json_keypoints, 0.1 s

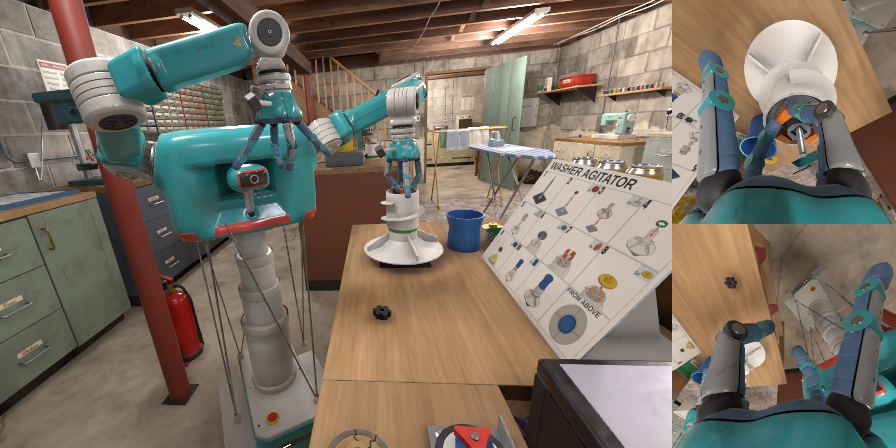R 417 38 321, 0 1 -100, -100 -9 -1, 31, tips 0 -22 124, 92 0 113, 0 22 123, -95 0 110. L 345 368 212, -1 1 -100, -49 -87 0, 13, tips 0 14 122, 81 0 120, 0 -13 122, -75 0 122. Base. Camera 1003 -114 380, -88 37 -30, 41 91 -8
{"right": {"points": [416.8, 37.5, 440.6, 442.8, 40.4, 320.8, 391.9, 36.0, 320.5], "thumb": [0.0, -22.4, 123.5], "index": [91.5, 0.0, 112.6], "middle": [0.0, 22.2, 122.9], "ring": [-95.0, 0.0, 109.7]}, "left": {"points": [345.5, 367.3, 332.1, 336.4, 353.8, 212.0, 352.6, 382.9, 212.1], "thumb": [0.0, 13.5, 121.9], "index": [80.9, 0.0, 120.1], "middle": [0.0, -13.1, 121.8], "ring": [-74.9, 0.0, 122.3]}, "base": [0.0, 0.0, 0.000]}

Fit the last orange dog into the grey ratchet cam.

{"right": {"points": [416.9, 37.6, 440.6, 442.9, 40.5, 320.8, 392.0, 36.0, 320.5], "index": [96.0, 0.0, 108.5], "middle": [0.0, 22.3, 122.9], "ring": [-96.4, 0.0, 108.9]}, "left": {"points": [346.3, 367.4, 332.7, 340.5, 359.7, 212.7, 350.2, 377.2, 212.8], "thumb": [0.0, 14.5, 121.9], "index": [81.9, 0.0, 120.1], "middle": [0.0, -13.1, 122.9], "ring": [-74.9, 0.0, 122.4]}, "base": [0.2, 0.0, 0.000]}
